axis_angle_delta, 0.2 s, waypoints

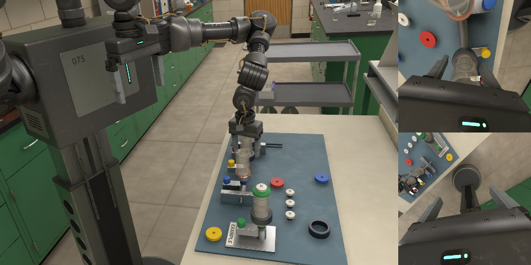R 315 -33 493, 0 0 -100, 0 -100 0, 110. L 333 378 118, 1 1 -100, -99 -11 -1, 73. Camera 873 -484 738, -58 67 -46, 78 62 -9

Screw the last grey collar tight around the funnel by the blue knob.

right position: 0.0 0.0 0.0; rotation: 0.03 -0.06 1.00 0.4
left position: 0.0 -0.1 3.9; rotation: 0.23 -0.06 0.97 0.6
